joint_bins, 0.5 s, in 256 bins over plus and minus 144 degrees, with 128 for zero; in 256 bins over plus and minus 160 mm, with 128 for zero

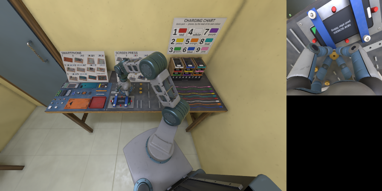R joints 56 -77 33 93 0 55 29, 550 22 66, 0 0 -100, 99 -13 0, 19, tips 0 -18 157, 18 0 157, 0 19 158, -20 0 157. Torso joints 535. Base. Head -27 52. Camera 7 130 717, 55 -28 -79, -45 -89 0

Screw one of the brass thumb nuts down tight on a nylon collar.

126 130 127 130 128 127 181 6 128 128 128 128 128 128 129 127 127 128 128 128 128 128 128 128 128 128
